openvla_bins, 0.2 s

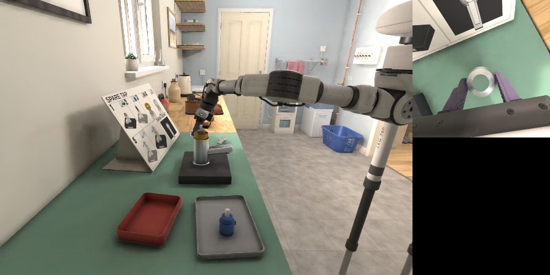R -47 -29 1029, -37 84 40, 26 -32 91, 53. Camera 383, 1 -94 -34

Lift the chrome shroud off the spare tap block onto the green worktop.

128 146 134 128 128 128 101
